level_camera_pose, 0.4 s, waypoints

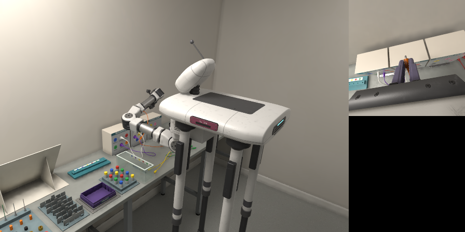R -210 652 1847, -56 72 42, 61 1 79, 12. Base. Camera 966, 2 35 94, 100 -6 0
R447663712444572542561501579012 B500500500

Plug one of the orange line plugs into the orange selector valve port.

R455702711454581535562500579000
